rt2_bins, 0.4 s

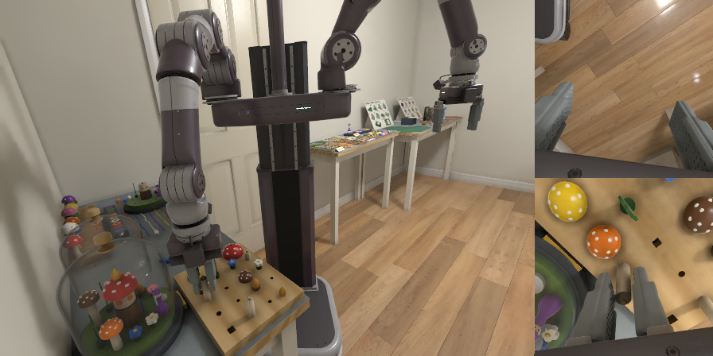R 494 -165 842, -1 0 -100, -24 97 1, 21. L 69 547 1057, 0 0 -100, 0 100 0, 94. Base. Camera 879 25 1199, -94 -10 -32, -8 99 -8

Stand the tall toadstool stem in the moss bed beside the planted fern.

0 128 128 128 128 129 128 214 128 128 128 128 128 128 0 128 128 128
